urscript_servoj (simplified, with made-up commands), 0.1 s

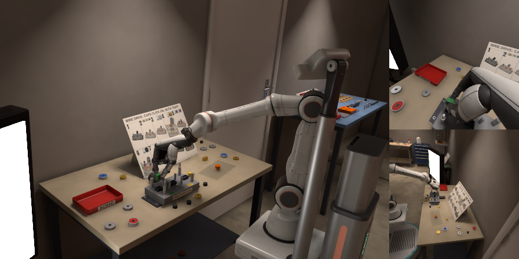R joints -17 -10 124 12 30 1, 540 231 119, -1 39 -92, 100 3 0, 0, tips 22 51 176, 23 80 178, 9 64 89, -15 60 80, -31 59 72. Torso joints 355. Base. Camera -326 1218 794, 55 -77 -34, -80 -60 6
servoj([-0.2946, -0.1815, 2.1651, 0.2083, 0.5187, 0.0107])
rq_move(255)
set_thumb([0.022, 0.051, 0.176])
set_index([0.023, 0.080, 0.178])
set_middle([0.009, 0.064, 0.089])
set_ring([-0.015, 0.060, 0.080])
set_little([-0.031, 0.059, 0.072])
set_torso([0.355])
set_base([0.000, 0.000, 0.0000])

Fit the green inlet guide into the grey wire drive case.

servoj([-0.3403, -0.1790, 2.2300, -0.0252, 0.4072, 0.3854])
set_thumb([0.024, 0.067, 0.171])
set_index([0.026, 0.063, 0.171])
set_little([-0.030, 0.059, 0.072])
set_base([0.000, 0.000, -0.0001])
